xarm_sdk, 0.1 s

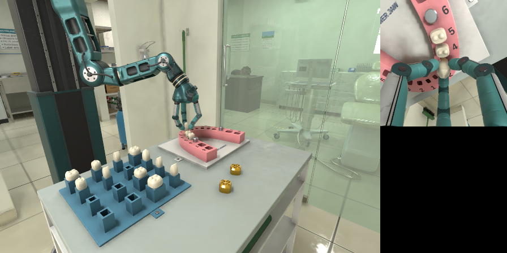R 419 201 79, 4 -4 -100, -94 -34 -2, 17, tips 0 -17 151, 15 9 152, -14 8 152. Base. Camera 875 -359 321, -58 75 -32, 79 61 -2
arm.set_servo_cartesian([419.4, 201.2, 79.0, -178.9, -2.9, -70.2])
arm.set_gripper_position(100)
arm.move_thumb(0.0, -17.1, 151.5)
arm.move_index(15.2, 8.8, 151.8)
arm.move_middle(-14.1, 8.2, 151.6)
base.move(0.0, 0.0, 0.0)

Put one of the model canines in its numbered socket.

arm.set_servo_cartesian([419.4, 201.3, 74.0, -178.8, -2.8, -70.3])
arm.set_gripper_position(15)
arm.move_thumb(0.0, -5.9, 146.3)
arm.move_index(0.2, -2.2, 142.8)
arm.move_middle(0.8, 0.2, 143.6)
